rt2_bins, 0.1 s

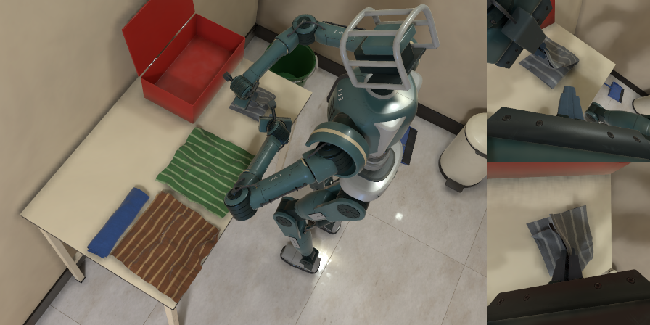R 447 -19 69, 1 -47 -88, 3 -88 47, 3. L 330 27 91, 37 -65 -67, -87 -50 0, 0. Base. Camera -19 1072 1758, 18 -44 -88, -86 -50 7

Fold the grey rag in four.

0 128 131 124 125 128 128 241 128 128 128 128 128 128 255 128 128 128
